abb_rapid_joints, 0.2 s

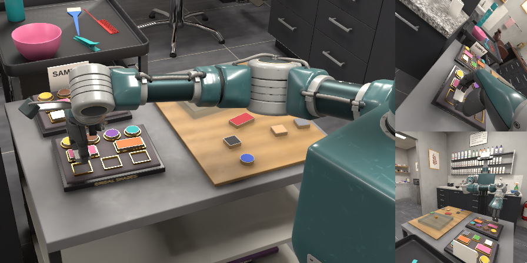R joints 74 3 -77 72 34 -94 84, 636 101 68, -1 -1 -100, 94 -35 -1, 25, tips 14 26 124, 23 67 125, 6 67 125, -10 42 56, -22 42 51. Torso joints 646. Camera -156 518 734, 60 -55 -57, -66 -75 4
MoveAbsJ [74.1,2.6,-77.2,72.4,34.2,-93.8,83.9], vmax, fine, tool0;
g_MoveTo 25.4;
Set_thumb [14.4,26.3,124.1];
Set_index [23.4,66.6,125.0];
Set_middle [6.5,66.7,124.9];
Set_ring [-9.9,42.1,56.2];
Set_little [-22.0,41.8,51.0];
Set_torso [646.3];

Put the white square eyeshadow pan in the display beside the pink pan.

MoveAbsJ [73.3,2.6,-77.5,72.2,33.4,-93.0,84.5], vmax, fine, tool0;
g_MoveTo 10.9;
Set_thumb [15.2,39.5,121.1];
Set_index [22.5,59.9,123.3];
Set_middle [6.2,59.9,122.7];
Set_ring [-10.0,42.3,56.1];
Set_little [-21.7,41.8,50.9];
